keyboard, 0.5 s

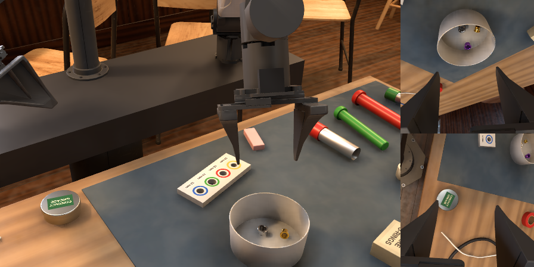R -221 321 580, 52 86 1, 61 -36 -70, 75. L 90 378 531, 7 89 -45, 100 -7 2, 75. Camera 510, 0 54 84, 100 0 0

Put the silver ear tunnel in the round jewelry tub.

L> r15 w20 x1
